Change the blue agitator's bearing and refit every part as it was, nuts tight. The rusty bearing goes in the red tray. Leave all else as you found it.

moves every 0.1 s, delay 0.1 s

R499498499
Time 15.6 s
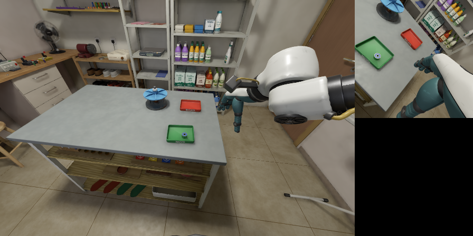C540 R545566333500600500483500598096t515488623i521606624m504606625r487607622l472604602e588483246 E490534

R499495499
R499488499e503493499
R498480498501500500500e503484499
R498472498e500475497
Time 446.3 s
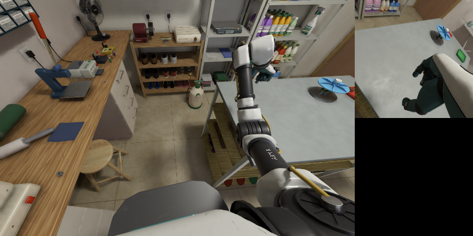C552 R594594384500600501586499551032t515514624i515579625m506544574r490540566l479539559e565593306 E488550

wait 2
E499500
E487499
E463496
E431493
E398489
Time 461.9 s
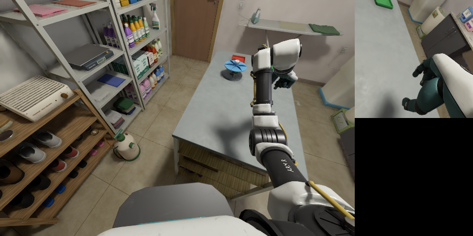C552 R612594371501600500592499540032t515514624i515579625m506544574r490540566l479539559e571593299 E495550

B478453501
B478454500
B478454500
B479454501
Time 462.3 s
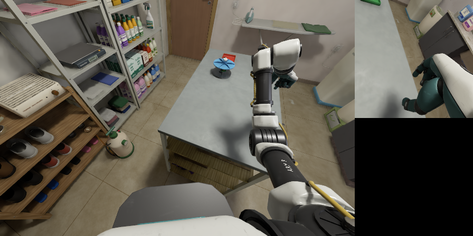C552 R612594371500600501592499540032t515514624i515579625m506544574r490540566l479539559e571593299 E495550

B479454501
B479455501
B479455500
B479455500
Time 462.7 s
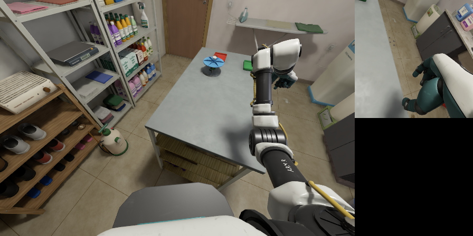C552 R612594371500600501592499540032t515514624i515579625m506544574r490540566l479539559e571593299 E495550

B479455500
B480456501
B480458501
B480459501
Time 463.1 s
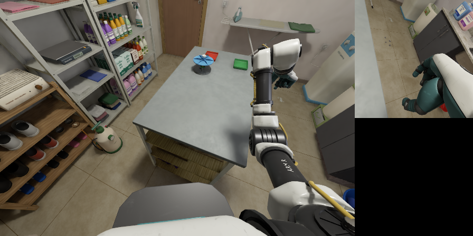C552 R612594371500600501592499540032t515514624i515579625m506544574r490540566l479539559e571593299 E495550

B481459500
B481459500
B482460500
B482462501
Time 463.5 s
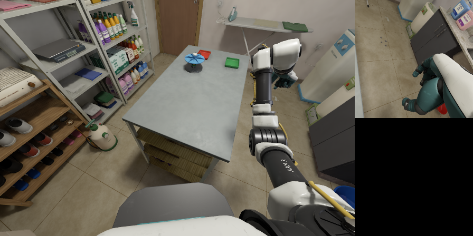C552 R612594371500600501592499540032t515514624i515579625m506544574r490540566l479539559e571593299 E495550

B483463501
B483465501
B484466500
B485467500
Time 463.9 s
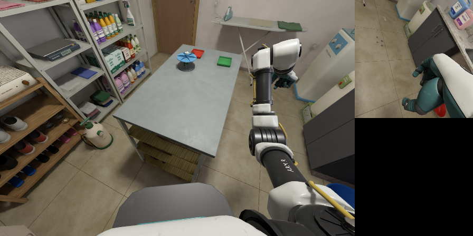C552 R612594371500600500592499540032t515514624i515579625m506544574r490540566l479539559e571593299 E495550

B485468500
B486469501
B487471501
B487473500
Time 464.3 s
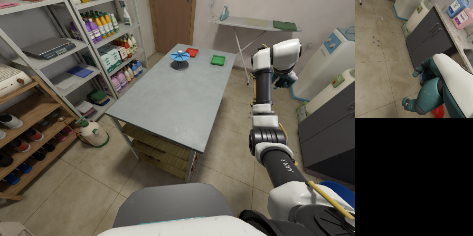C552 R612594371500600501592499540032t515514624i515579625m506544574r490540566l479539559e571593299 E495550

B488475500
B489477500
B490478500
B490479500
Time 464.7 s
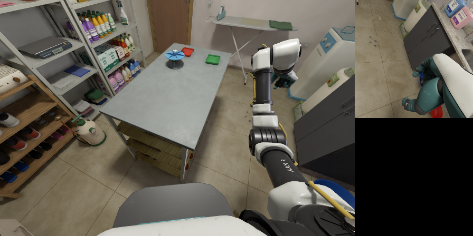C552 R612594371501600501592499540032t515514624i515579625m506544574r490540566l479539559e572593299 E495550

B491481500
B492483501
B493485501
B494487500
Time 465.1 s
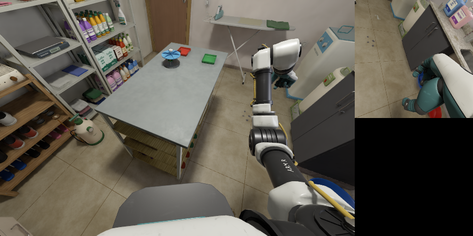C552 R612594371500600501592499540032t515514624i515579625m506544574r490540566l479539559e572593298 E495550

B495489500
B496491500
B497493500
B498495500
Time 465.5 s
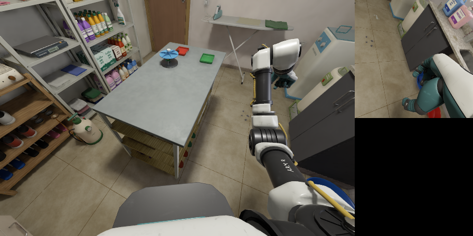C552 R612594371500600501592499540032t515514624i515579625m506544574r490540566l479539559e572593298 E495550

B498497500
hold
B502496499
B506488499
